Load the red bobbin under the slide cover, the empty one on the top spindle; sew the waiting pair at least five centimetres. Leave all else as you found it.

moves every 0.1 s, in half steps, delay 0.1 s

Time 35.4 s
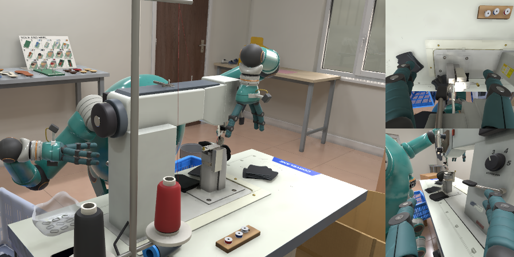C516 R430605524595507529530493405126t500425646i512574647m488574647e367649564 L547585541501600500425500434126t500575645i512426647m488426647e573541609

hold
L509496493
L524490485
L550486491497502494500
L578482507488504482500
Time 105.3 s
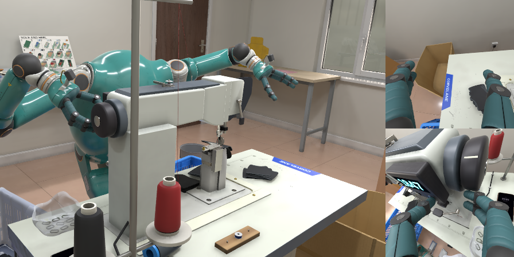C516 R442570496584553489470529409054t500463645i512534647m488534646e350590537 L592564614572554456436527429126t500575645i512426647m488426647e554543713

R495500507
R499502502
R505500493
R509500489
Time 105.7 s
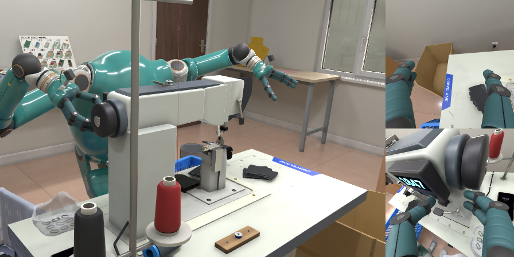C516 R441570497584552489470529409053t500464646i512534647m488534646e350591537 L592564614572554456436527429126t500575645i512426647m488426647e554543713

R503500497
R495500507
R495500507
R499500502
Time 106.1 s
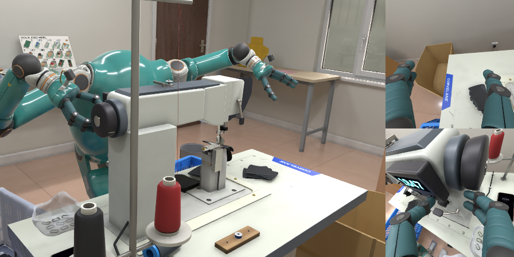C516 R441570497584552489470529409054t500464645i512534647m488534646e350591538 L592564613572554456436527429126t500575645i512426647m488426647e554543713

R505500493
R509500489
R503500497
R495500507
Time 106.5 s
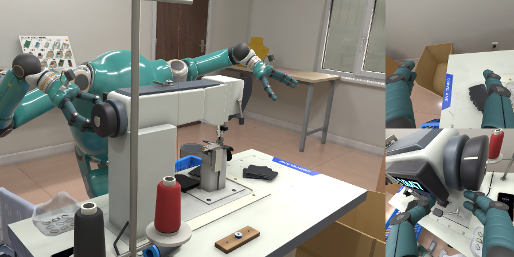C516 R442570496584553489470529409054t500463645i512534647m488534646e350590537 L592564614572554456436527429126t500575645i512426647m488426647e554543713

R495500507
R499500502
R505500493
R509500489
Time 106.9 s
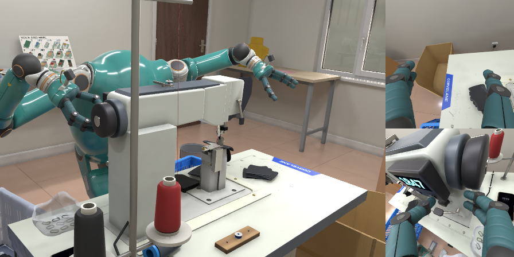C516 R441570497584552489470529409053t500464646i512534647m488534646e350591537 L592564614572554456436527429126t500575645i512426647m488426647e554543713

R503500497
R495500507
R495500507
R499500502
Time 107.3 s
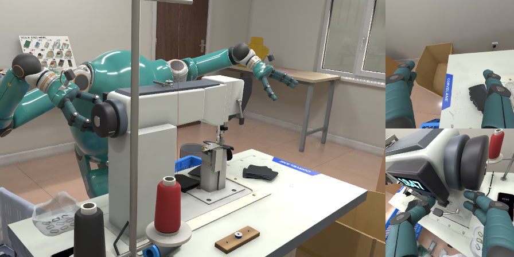C516 R441570497584552489470529409053t500464645i512534647m488534646e350591538 L592564613572554456436527429126t500575645i512426647m488426647e554543713

R505500493
R509500489
R503500497
R495500507
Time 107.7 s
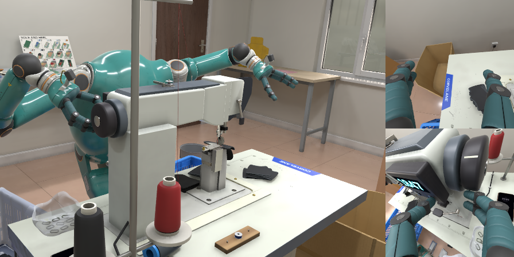C516 R442570496584553489470529409054t500463645i512534647m488534646e350590537 L592564614572554456436527429126t500575645i512426647m488426647e554543713

R493500506
R497500503
hold
hold
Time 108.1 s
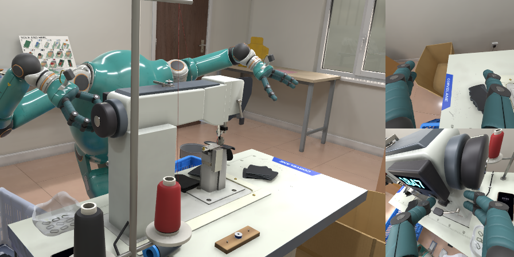C516 R441570497584552488470529409053t500464645i512534647m488534646e349591538 L592564613572554456436527429126t500575645i512426647m488426647e554543713

hold
hold
R503500499
R508500492
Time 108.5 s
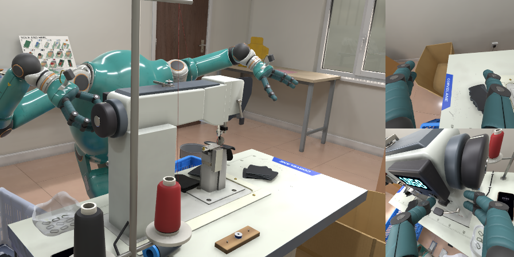C516 R441570497584552488469529409053t500464646i512534647m488534646e350591538 L592564613572554456436527429126t500575645i512426647m488426647e554543713

R509500489
R501500498
R495500507
R495500507
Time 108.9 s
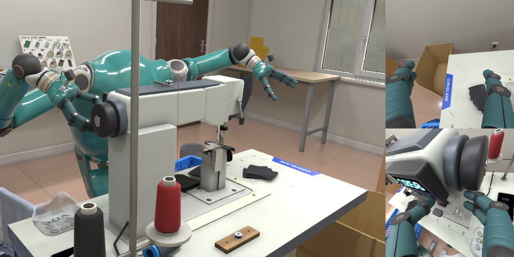C516 R441570496584552489470529409054t500463645i512534647m488534646e350590537 L592564614572554456436527429126t500575645i512426647m488426647e554543713

R499500502
R507500494
R509500489
R502500496
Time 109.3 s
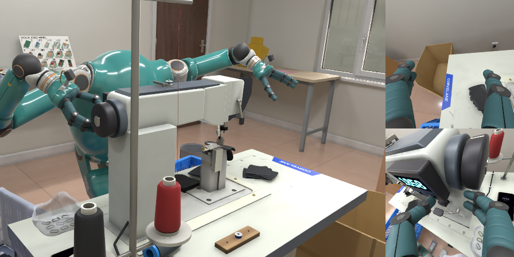C516 R442570496584553489470529409053t500464645i512534647m488534646e350590537 L592564614572554456436527429126t500575645i512426647m488426647e554543713

R493500506
R495500507
R499500502
R507500494
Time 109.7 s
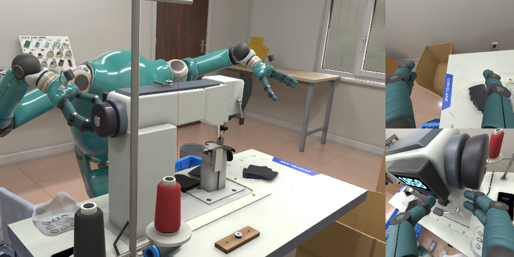C516 R441570497584552489470529409053t500464646i512534647m488534646e349591538 L592564613572554456436527429126t500575645i512426647m488426647e554543713

R511500489
R502500496
R493500506
R495500507
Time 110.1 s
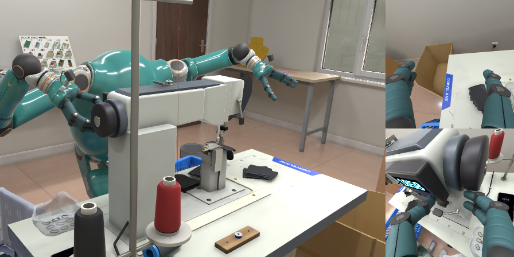C516 R441570497584552489470529409054t500463646i512534647m488534646e350591538 L592564614572554456436527429126t500575645i512426647m488426647e554543713

R499500502
R507500494
R511500489
R502500496
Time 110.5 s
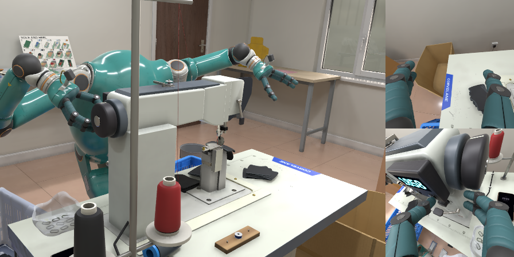C516 R442570496584553489470529409053t500464645i512534647m488534646e350590537 L592564614572554456436527429126t500575645i512426647m488426647e554543713

R493500506
R495500507
R499500502
R507500494
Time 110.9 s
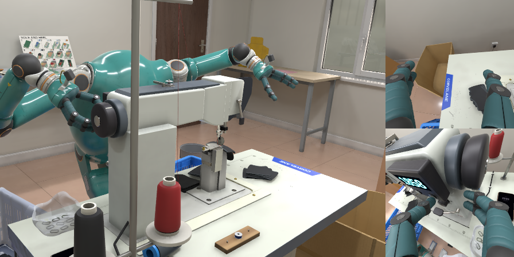C516 R441570497584552489470529409053t500464646i512534647m488534646e349591538 L592564613572554456436527429126t500575645i512426647m488426647e554543713

R511500489
R502500496
R493498506
hold
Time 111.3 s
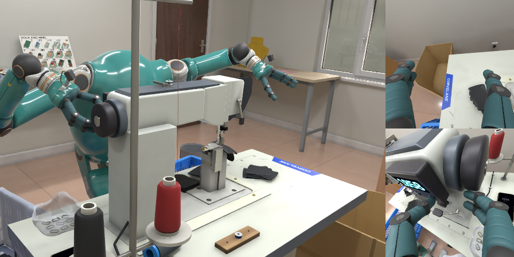C516 R441570497584552489470529409054t500463646i512534647m488534646e349590538 L592564614572554456436527429126t500575645i512426647m488426647e554543713

R499500502
R507502494
R511500489
R502500496
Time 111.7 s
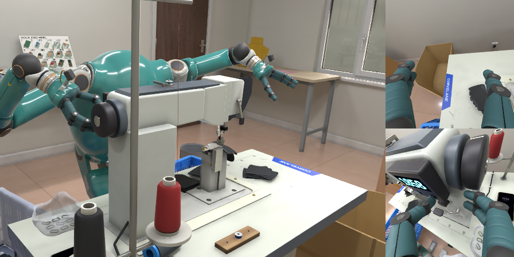C516 R441570497584552489470529409053t500464645i512534647m488534646e350590537 L592564614572554456436527429126t500575645i512426647m488426647e554543713

R493500506
R495500507
R499500502
R507500494
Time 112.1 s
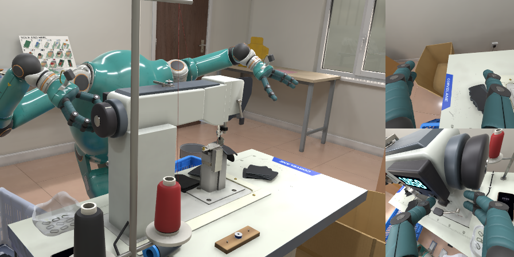C516 R441570497584552489470529409053t500464646i512534647m488534646e349591538 L592564613572554456436527429126t500575645i512426647m488426647e554543713

R509500489
R502500496
R495500507
R495500507
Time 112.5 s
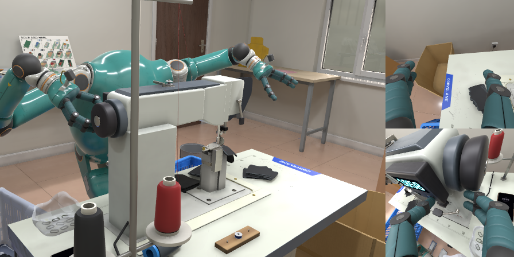C516 R441570496584552489470529409054t500463646i512534647m488534646e350590537 L592564614572554456436527429126t500575645i512426647m488426647e554543713

R499500502
R505500493
R509500489
R503500497
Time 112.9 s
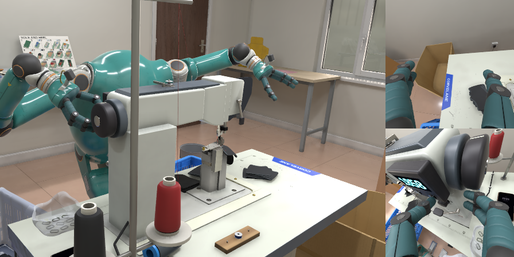C516 R441570497584552489470529409053t500464646i512534647m488534646e350590538 L592564614572554456436527429126t500575645i512426647m488426647e554543713

R495500507
R495500507
R499500502
R505500493
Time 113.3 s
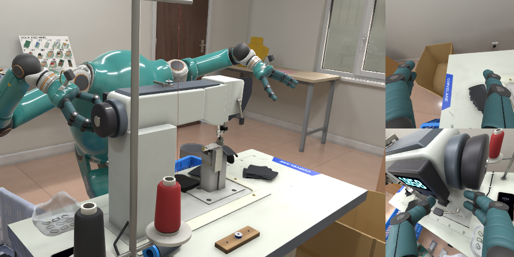C516 R441570497584552489470529409053t500464646i512534647m488534646e349590538 L592564613572554456436527429126t500575645i512426647m488426647e554543713

R509500489
R503500497
R495500507
R495500507
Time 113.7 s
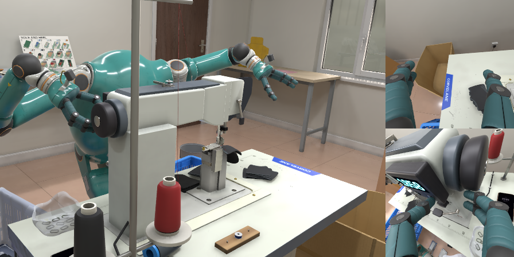C516 R441570496584552489470529409054t500463645i512534647m488534646e350590537 L592564614572554456436527429126t500575645i512426647m488426647e554543713

R499500502
R505500493
R509500489
R503500497
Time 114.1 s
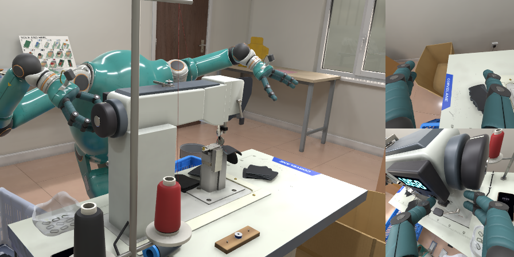C516 R442570496584552489470529409054t500464645i512534647m488534646e350590537 L592564614572554456436527429126t500575645i512426647m488426647e554543713

R495500507
R494500508
R497500503
hold
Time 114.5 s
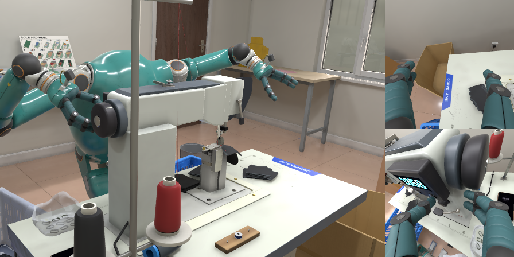C516 R441570497584552489470529409053t500464646i512534647m488534646e349590538 L592564613572554456436527429126t500575645i512426647m488426647e554543713

hold
hold
hold
R485500511t500497500i500503500m500503500
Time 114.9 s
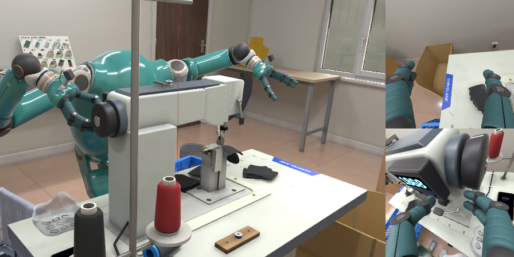C516 R441570497584552488469529409053t500464646i512534647m488534646e349590538 L592564613572554456436527429126t500575645i512426647m488426647e554543713

R466500520t500496500i500504500m500504500
R446500532t500491500i500509500m500509500
R433500542t500497500i500504500m500504500
R428500544t500490500i500510500m500510500
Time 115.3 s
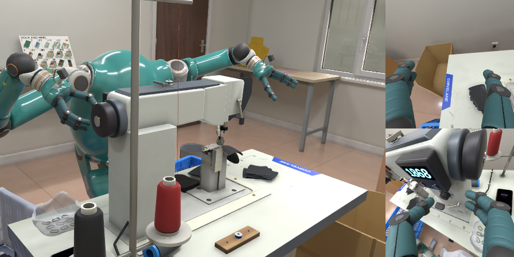C516 R432570502584552488469529409065t500458646i512540647m488540647e343595544 L592564613572554456435527429126t500575645i512426647m488426647e554543713

R429500542t500496500i500504500m500504500
R441500534t500489500i500511500m500511500
R457500525t500491500i500509500m500509500
R479500513
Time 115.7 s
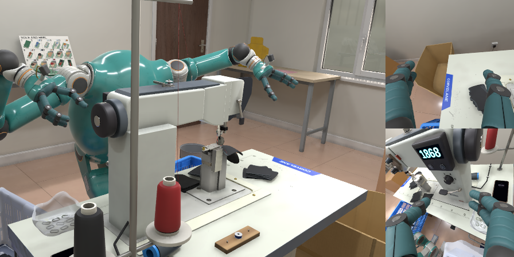C516 R418570511584552488469529409082t500450646i512549647m488549647e339600551 L592564614572554456436527429126t500575645i512426647m488426647e554543713

hold
hold
hold
R500500500
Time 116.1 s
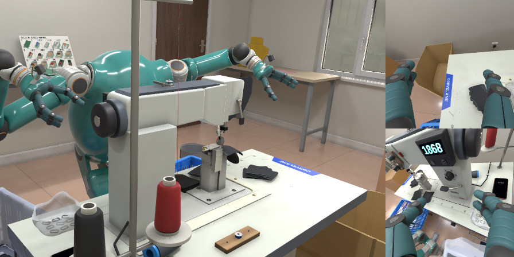C516 R416570512584552488469529409092t500445646i512554647m488554647e338600551 L592564613572554456436527429126t500575645i512426647m488426647e554543713

hold
hold
hold
hold
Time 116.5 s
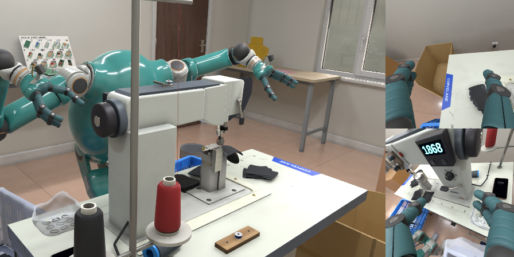C516 R416570512584553488469529409092t500445646i512554647m488554647e338600551 L592564613572554456436527429126t500575645i512426647m488426647e554543713

hold
hold
hold
hold
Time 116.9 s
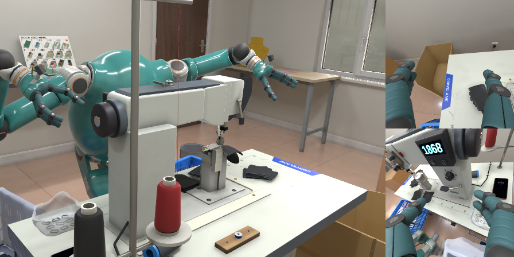C516 R416570512584553488469529409092t500445646i512554647m488554647e338600551 L592564613572554456436527429126t500575645i512426647m488426647e554543713

done
